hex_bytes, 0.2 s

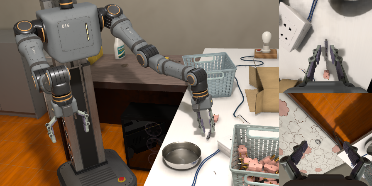R -302 615 1007, 0 100 0, 89 0 45, 106. L 216 761 1220, 15 98 -16, -91 20 36, 28. Camera 806, -4 42 91, 100 9 0

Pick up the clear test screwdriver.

8008008008008008000017F58178AE800800800BCB
